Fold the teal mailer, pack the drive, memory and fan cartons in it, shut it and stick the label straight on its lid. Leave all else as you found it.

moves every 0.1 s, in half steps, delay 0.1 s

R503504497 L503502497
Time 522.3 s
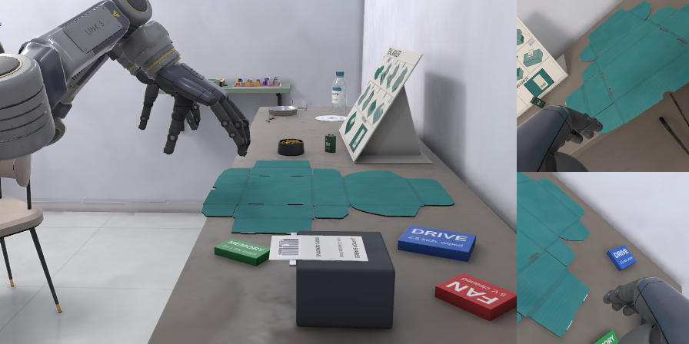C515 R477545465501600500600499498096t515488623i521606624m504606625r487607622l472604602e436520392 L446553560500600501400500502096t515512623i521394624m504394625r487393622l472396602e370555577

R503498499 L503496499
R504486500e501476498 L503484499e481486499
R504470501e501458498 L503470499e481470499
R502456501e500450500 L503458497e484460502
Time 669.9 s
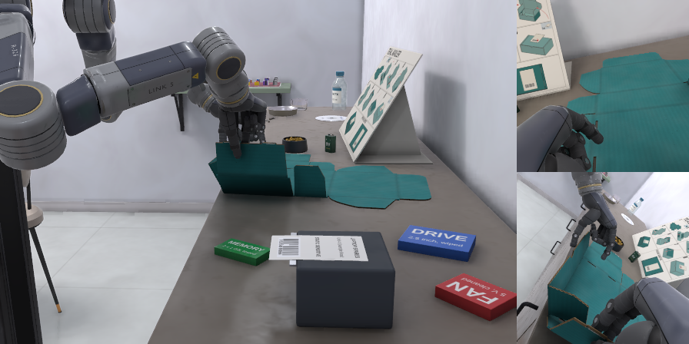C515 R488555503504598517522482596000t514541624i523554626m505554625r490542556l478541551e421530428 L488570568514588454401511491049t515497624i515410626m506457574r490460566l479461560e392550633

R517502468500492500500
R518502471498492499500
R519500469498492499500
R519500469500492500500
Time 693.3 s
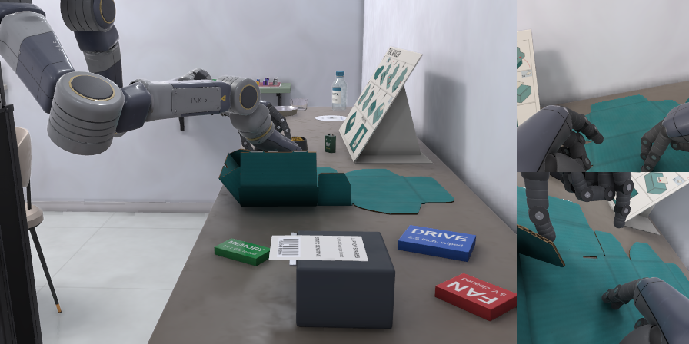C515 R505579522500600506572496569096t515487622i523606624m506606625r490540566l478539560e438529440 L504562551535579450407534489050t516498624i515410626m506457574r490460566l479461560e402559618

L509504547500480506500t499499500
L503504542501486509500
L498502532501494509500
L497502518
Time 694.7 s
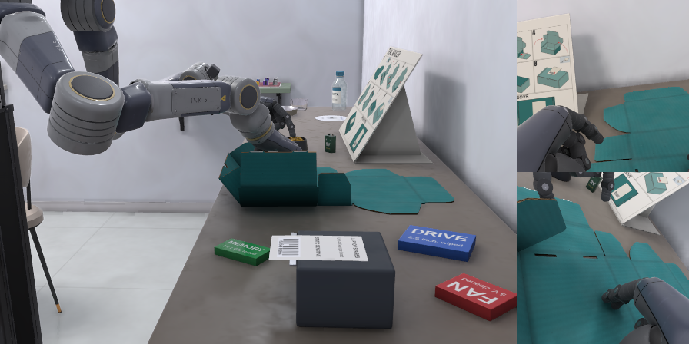C515 R505579522500600506572496569096t515487622i523606624m506606625r490540566l478539560e438529440 L506562563536582455407528475049t515497624i515410626m506457574r490460566l479461560e400560617

hold
hold
hold
hold
hold
hold
Rm500489503
hold
hold
hold
hold
hold
hold
hold
hold
hold
hold
hold
hold
Rt498505501m499489502
hold
hold
hold
hold
Rm500490502
hold
hold
Rt499505501
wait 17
Rm500491502
hold
hold
hold
hold
hold
hold
hold
hold
hold
hold
hold
Rt500505501
hold
hold
hold
Rt499505501
hold
hold
hold
hold
hold
hold
hold
Rm499490503
hold
hold
hold
hold
hold
Rm499490502
hold
hold
hold
hold
hold
Rm500491502
hold
hold
hold
hold
hold
hold
hold
hold
hold
hold
hold
Rm500491501
hold
hold
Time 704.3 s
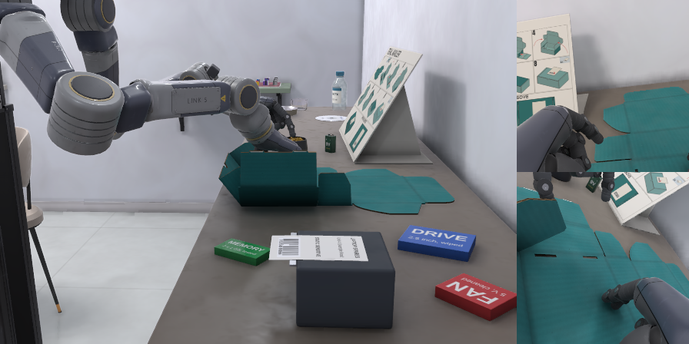C515 R505579522500600506572496569096t515487622i523606624m506606625r490540566l478539560e438529440 L506562563536582455407528475049t515497624i515410626m506457574r490460566l479461560e400560617

Rm500490502
hold
Rm500490503
hold
hold
Rm499490503
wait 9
L510506502507510505500t500496497i499507490
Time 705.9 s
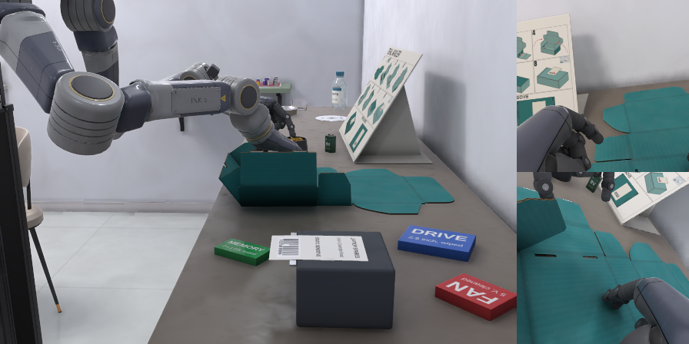C515 R505579522500600506572496569096t515487622i523606624m506606625r490540566l478539560e438529440 L506562563536582455407528475049t515497624i515410626m506457574r490460566l479461560e400560617

L520506504518520509500t501490490i500511483
L529506503525528512500t501488483i501509484e594442578
L535506503529534514500t500493493i500499500
L539504505531536514500t499495498i500504500m500500498r500499498l500500498
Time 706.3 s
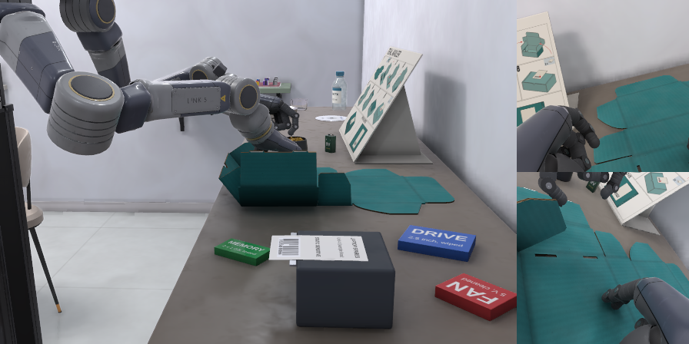C515 R505579522500600506572496569096t515487622i523606624m506607625r490540566l478539560e438529440 L509563564526589461403524491033t516487614i516422610m506457574r490460566l479461560e412553627

L537506504531538514500t499501500i500501499m500499500r500499500l500500499
Rm500490502 L537508504531538514500t500497498i501506496m500500499r500500499l500500499
L540510503530540512500t500492497i501507496m500500497r500500497l500499498
L542514502527542508500t501490498i502509497l501500497
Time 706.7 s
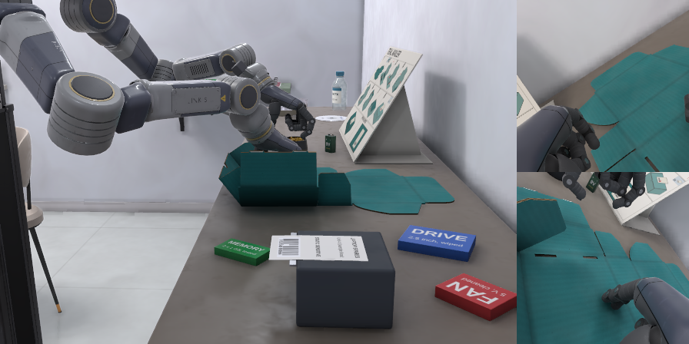C515 R505579522500600506572496569096t515487622i523606624m506606625r490540566l478539560e438529440 L517564566506598479404511524029t515484611i516424610m506456573r490460565l479461559e434535637

L544520502522546504500t501503497i500495499m500500502r500500502l500500502
L546526503512548498500r500500502l500501502
L548532504505550493500t500507498r500500502l500500502
L550538505500550489500r500500501l500500501
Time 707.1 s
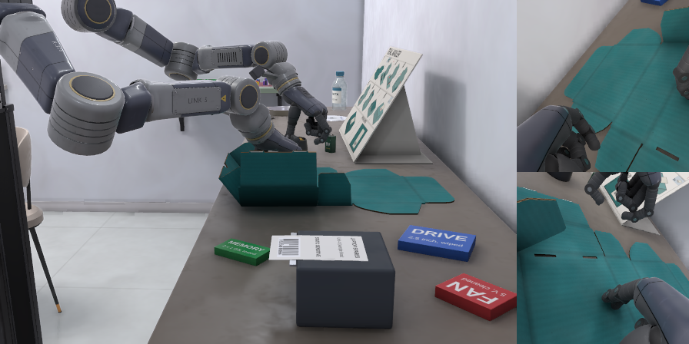C515 R506579522500600506572496569096t515487622i523606624m507606625r490540566l478539560e438529440 L526568567498600495417502556026t516481608i517424607m506456573r490460565l479461559e446525634

L548544504496548488500
L535552499497536490500
L520554497498522493500e514508471
L510534497500510496500
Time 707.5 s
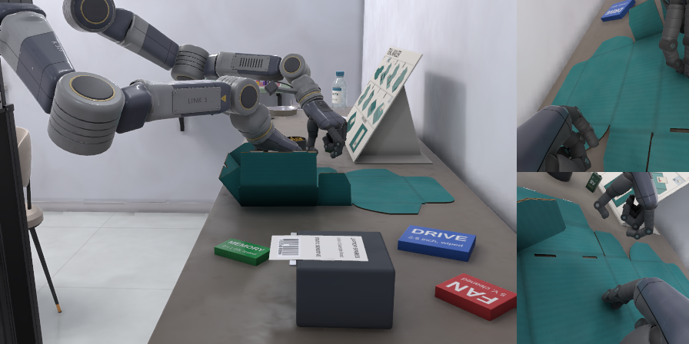C515 R506579522500600506572496569096t515487622i523606624m507606625r490540566l478539560e438529440 L536577567503600493441507581030t516484607i516422607m506456574r490460566l478461559e452527625

L502514501
hold
L500502500
hold
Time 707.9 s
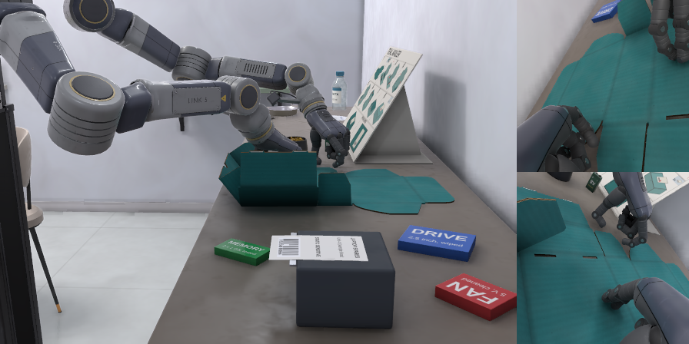C515 R506579522500600506572496569096t515487622i523606624m506606625r490540566l478539560e438529440 L537581567505600493445509583030t516484607i516422607m506456574r490460566l478461560e452527624

hold
hold
L503500499
hold
Rm499491502
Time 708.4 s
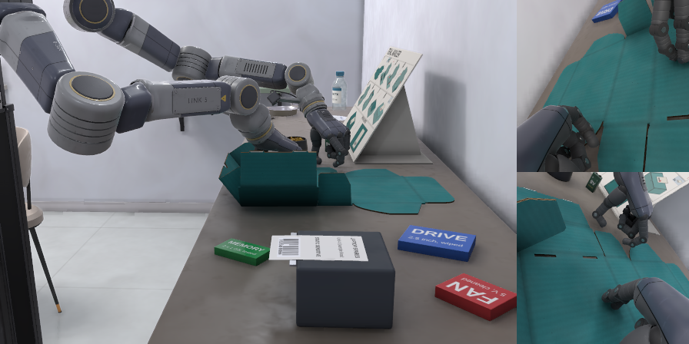C515 R506579522500600506572496569096t515487622i523606624m506606625r490540566l478539560e438529440 L538581567505600493445509583030t516484607i516422607m506456574r490460566l478461560e453527623

L500504500
hold
Rm499491503
hold
hold
hold
hold
Rm500491502
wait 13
Rm499492501
hold
hold
hold
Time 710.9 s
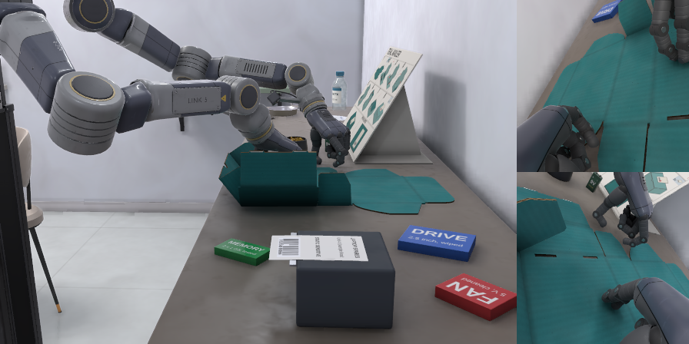C515 R505579522500600506572496569096t515487622i523606624m506606625r490540566l478539560e438529440 L538581567505600493445509583030t516484607i516422607m506456574r490460566l478461560e453527623

hold
Rm500491503
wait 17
Rm499491503
hold
hold
hold
hold
hold
hold
hold
hold
hold
hold
Rm500491502
hold
hold
hold
Rm500492502
hold
hold
hold
hold
hold
hold
hold
hold
hold
hold
hold
Rm499492501
hold
hold
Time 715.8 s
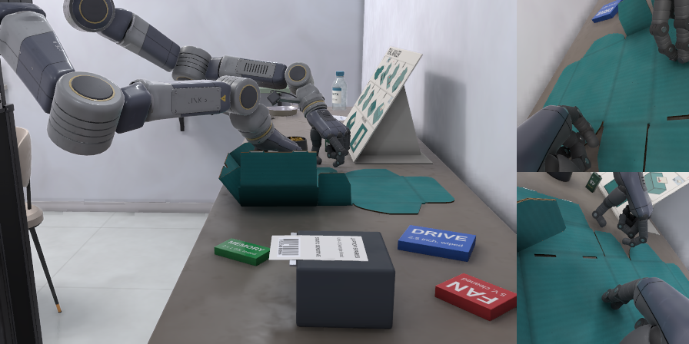C515 R505579522500600506572496569096t515487622i523606624m506606625r490540566l478539560e438529440 L538581567505600493445509583030t516484607i516422607m506456574r490460566l478461560e453527623

L501508498
L500518496
Rm500491503 L499520491
L501512486
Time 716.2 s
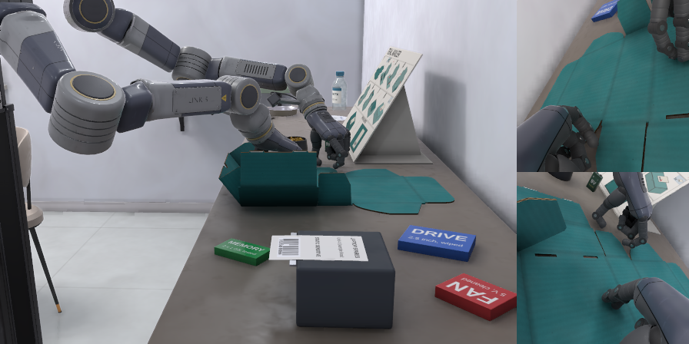C515 R505579522499600505572497569096t515487622i523606624m506607624r490540566l478539560e438529440 L537583567505600493445509583030t516484607i516422607m506456574r490460566l478461560e453528623

L500506483
L500506483
L500504483
L499502487
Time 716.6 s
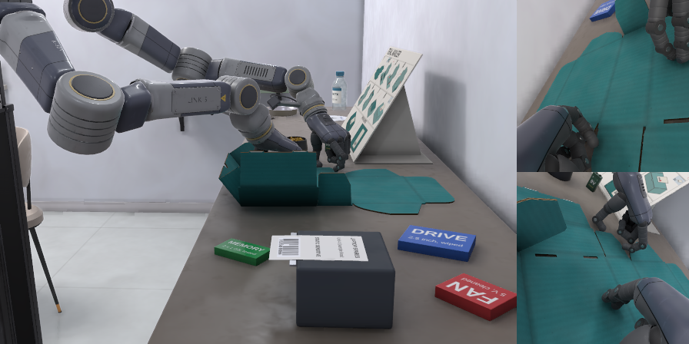C515 R506579522500600505572496569096t515487622i523606624m506606625r490540566l478539560e438529440 L538583565505600493445508583031t514485607i516422607m506456574r490460566l478461560e453528622

L498500488t503499500
L497496490498500499500t504498499
L497490490t505498499
Rm501493503 L497490490496500499500
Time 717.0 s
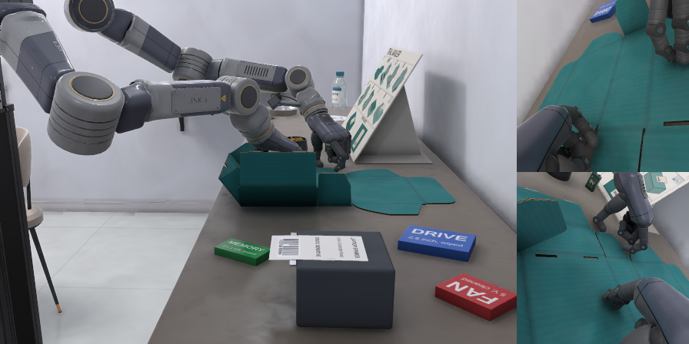C515 R506579522500600506572496569096t515487622i523606624m505606625r490540566l478539560e438529440 L538583564505600493445509583031t513485608i516422607m506456574r490460566l478461560e453528622

L498488488494500498500t506498499
L498482488493500497500
Rt500505501 L496478488493500497500t506498499
Rm502496502 L495480485493500495500t506499499
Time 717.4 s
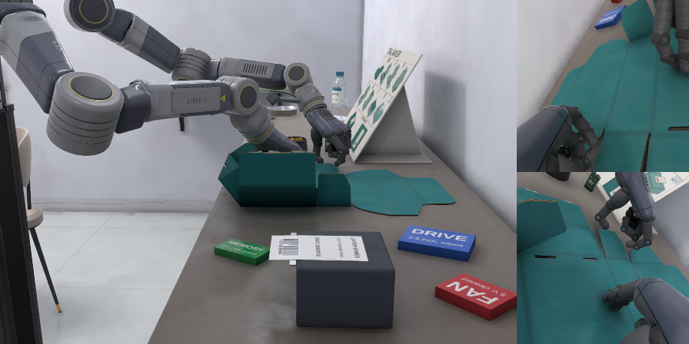C515 R506579521501600506573496569096t515487622i523606624m505604626r490540566l478539560e437529440 L538579563507599490445513583030t514484607i516422607m506456574r490460566l478461560e452528623

L496482483493500495500
Rm503497502 L498482484493500497500
L498484482493500497500
Rm503498502 L497486480493500497500
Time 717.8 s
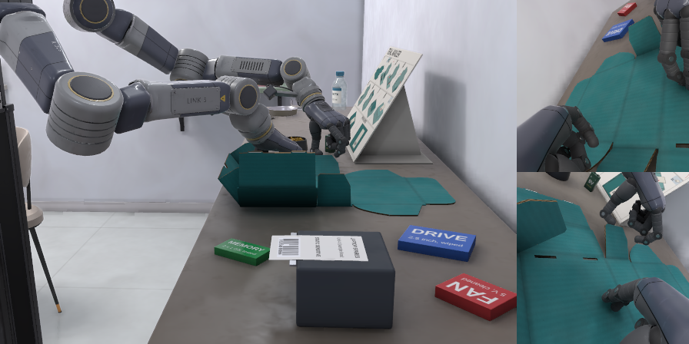C515 R506579521501600506573496569096t515487622i523606624m505604626r490540566l478539560e437529440 L538574561511598485446519582029t517483607i516422607m506456574r490460566l478461560e451529624

L497488480493500497500t502500499e498498506
Rm503498501 L498488478493500497500
Rm503499501 L499492491493498495500
L498494510493498495500t501501500
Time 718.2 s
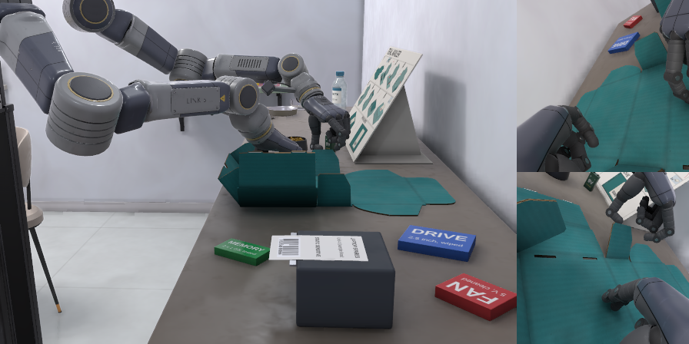C515 R506579521501600506573496568096t515488622i523606624m506604626r490540566l478539560e437529440 L537570557513597480447524581028t518483606i516422607m506456574r490460566l478461560e451529625

L500502528493500495500t500502500
Rm502500501 L500514537491500494500t499502500
L501530535493500497500t498501500
L502540529494500498500t497500500
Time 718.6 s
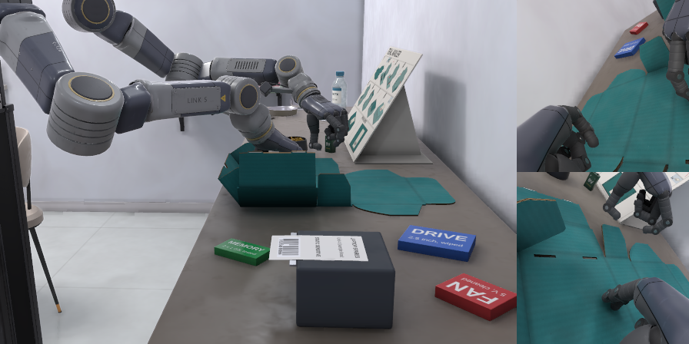C515 R506579521500600506573496568096t515488622i523606624m506605625r490540566l478539560e438529440 L537570562518595475448531579029t519484607i516422607m506456574r490460566l478461560e446533626

L503542520t498500500
Rm502500501 L502536516498500499500
L501524509
L500510504
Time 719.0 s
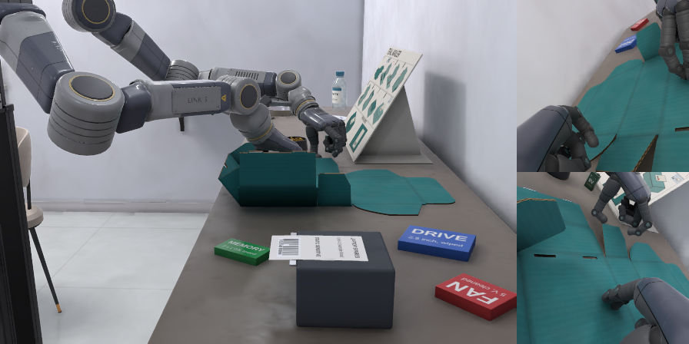C515 R506579521500600505573496568096t515489622i523606624m507605625r490540566l478539560e438529440 L537578566519594472448534578030t516484607i516422607m506456574r490460566l478461560e444537625

Rm502501502
hold
hold
hold
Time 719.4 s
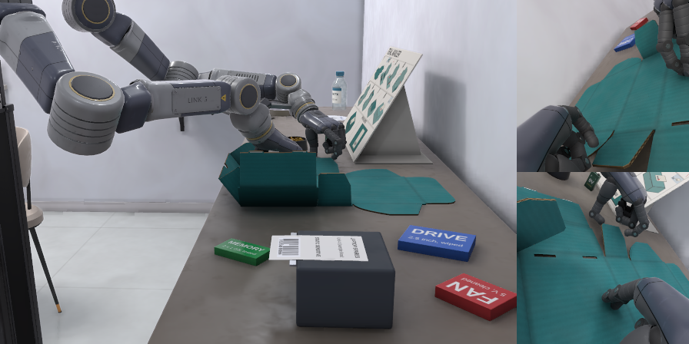C515 R506579521500600505573496569096t515489622i523606624m507606626r490540566l478539560e438529440 L537579567519594472448534578030t516484607i516422607m506456574r490460566l478461560e443537625

hold
Rt500503501m501501501
hold
Rm501501500
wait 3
Rm501502501
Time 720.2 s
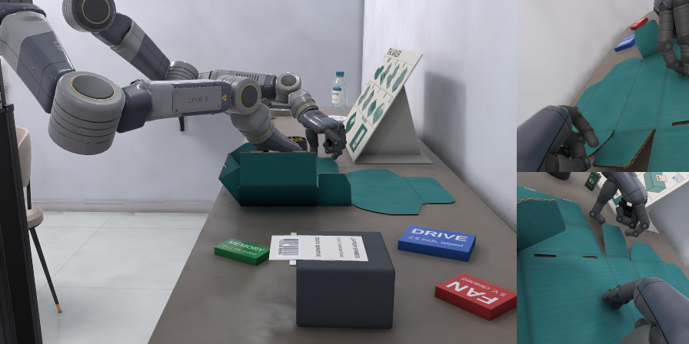C515 R506579521500600505573497569096t515489623i523606624m506606625r490540566l478539560e438529440 L537579567519594472448534578030t516484607i516422607m506456574r490460566l478461560e443537625

hold
hold
hold
hold
hold
Rt501503501
hold
hold
hold
hold
hold
Rm501502501
hold
hold
hold
Rm501503501
hold
hold
Rt502502500
hold
Rt502503501
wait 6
Rt502502500
hold
Rt502503501
Rt502502500
